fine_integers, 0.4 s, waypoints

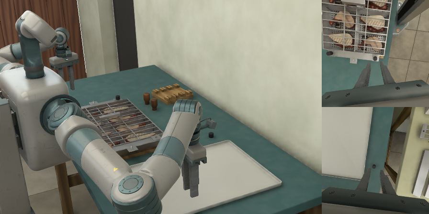R 334 -485 150, 1 -1 -100, -13 -99 1, 34. L 330 530 170, 0 0 -100, -99 -14 0, 34. Base. Camera -307 -1420 929, 46 79 -40, 85 -53 -5
33367,-48523,15010,31241,-2089,129,3379,32951,53049,16953,23661,-20607,-3,3449,0,0,0

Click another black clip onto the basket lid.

31970,-48002,7398,31341,-2000,-18,3379,32989,53080,16900,23655,-20598,-38,3449,1,6,3
